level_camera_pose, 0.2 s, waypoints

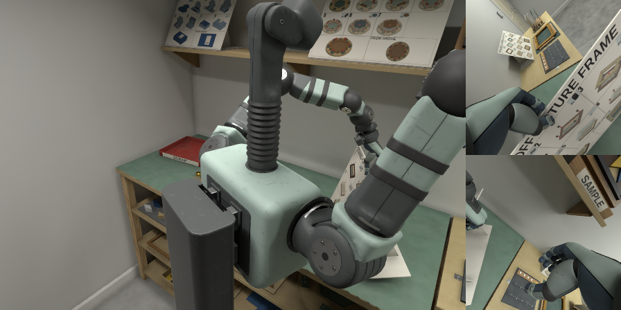R 553 294 660, 1 100 0, 80 -1 60, 42, tips 13 12 104, 18 66 105, 3 67 106, -10 67 102. L 454 479 849, -21 98 6, -95 -21 24, 0, tips 13 -33 104, 18 -43 105, 4 -43 106, -11 -43 102. Base. Camera 1617, 0 43 90, 100 1 0
R638573415501600500580499560042t500500500i500500500m500500500r500500500 L613620462479598506405479524000t500500500i500500500m500500500r500500500 B500500500

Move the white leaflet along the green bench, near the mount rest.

R638573415501600501580499560042m500499499 L621622460479598506405479523000t502474487i498515493m499506496r501502498
